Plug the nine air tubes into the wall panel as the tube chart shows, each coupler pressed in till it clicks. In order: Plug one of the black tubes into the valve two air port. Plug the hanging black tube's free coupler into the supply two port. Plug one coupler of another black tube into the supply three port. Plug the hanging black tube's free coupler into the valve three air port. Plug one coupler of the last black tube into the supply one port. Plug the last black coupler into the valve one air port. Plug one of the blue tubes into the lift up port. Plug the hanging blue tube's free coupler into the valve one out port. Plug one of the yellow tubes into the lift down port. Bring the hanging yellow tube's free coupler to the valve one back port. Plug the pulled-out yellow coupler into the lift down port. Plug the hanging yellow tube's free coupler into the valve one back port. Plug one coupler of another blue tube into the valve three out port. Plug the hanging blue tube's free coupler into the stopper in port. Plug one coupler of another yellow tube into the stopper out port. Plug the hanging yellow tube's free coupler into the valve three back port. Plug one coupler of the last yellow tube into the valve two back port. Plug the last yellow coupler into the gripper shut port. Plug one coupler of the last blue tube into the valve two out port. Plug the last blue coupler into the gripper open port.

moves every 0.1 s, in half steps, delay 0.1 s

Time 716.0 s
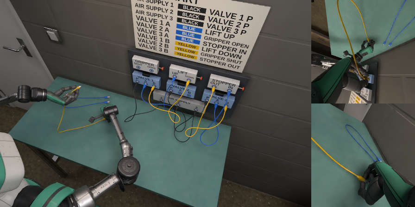C553 R424777428500600500453500588000t517535606i519557607m507543567r490540559l479540554e467725329 L396708426574497567459419542003t515464625i525445627m506447625r490457556l478458551e274713388

R500494500
R500482500
R500466500m500501498r499501499l500501498
R500446500
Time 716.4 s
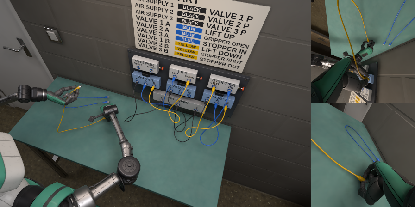C553 R424775428500600500453500588000t517535606i518557607m507543564r490541557l479541552e467724329 L396708426574497567459419542003t515464625i525445627m506447625r490457556l478458551e274713388

R503430499
R510422488496498499500m500501500r500501499 L512496493500494500500
R521420471491494499500 L526494486500482500500
R529420459488492497500e518456488 L540490476499472502500
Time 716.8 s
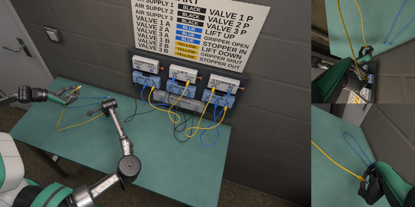C553 R425762427500600499453501588001t517535606i518557607m507545563r490542556l478541551e468720329 L397708426573497569458419542003t515464625i525445627m506447625r490457556l478458551e275713388

R534418455486492496500 L549488472499466502500t501489497e574478529
R533416453486492496500 L553484470499464502500t501488496i498509497m500505497
R533414453488492497500 L552484472497464501500t501487495m500506497
R533416453485492497500 L549486472497464501500
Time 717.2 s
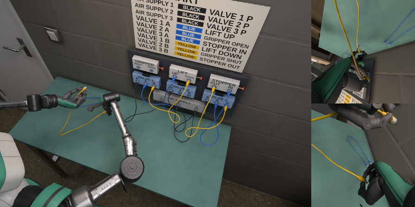C553 R433742416503599490447510584001t517535606i518557607m507545563r490543556l478541551e472711326 L407705420553499585449419530002t515464625i525446627m506447625r490457556l478458551e290709394

R532416454485490497500 L544486476499468502500t501488497m500505498
R534414455485492497500 L528492483500478500500t501487496m500506497
R532414454486492496500 L511496490t501490497i497508497m500504498
R531414453486492496500
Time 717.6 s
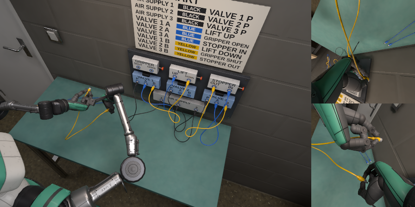C553 R440724406505598481443519580001t517535606i518557607m507545563r490543556l478541551e474704323 L414703416535500594445419520002t515464624i526446627m506447625r490457556l478458551e308705396

R531414453486490496500e496456495 L497500501
R530420458485492497500e493456496
R530428462488492497500
R519452474492494497500
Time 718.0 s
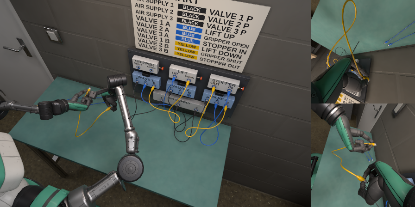C553 R446709397509596473439526575001t517535606i518557607m507545563r490543556l478541551e473695322 L414703417535500594444419520002t515464624i525445627m506447625r490457556l478458551e309704396

R508478488496498499500
R501496498
hold
hold
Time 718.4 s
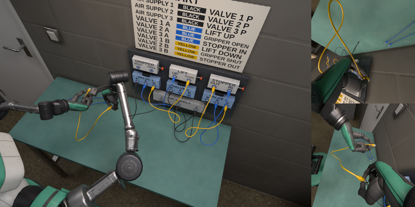C553 R448703394510595470437529572001t517535606i518557607m507545563r490543556l478541551e472692323 L414704417535500594445419520002t515464624i525445627m506447625r490457556l478458551e309704396

hold
hold
hold
B500499500
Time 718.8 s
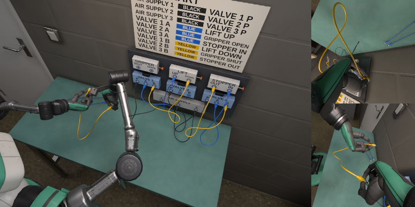C553 R448703394510595470437530572001t517535606i518557607m507545563r490543556l478541551e472692323 L414703416535500594445419520002t515464624i525445627m506447625r490457556l478458551e309704396

B500494500
B500486500
B501478500
B501471500
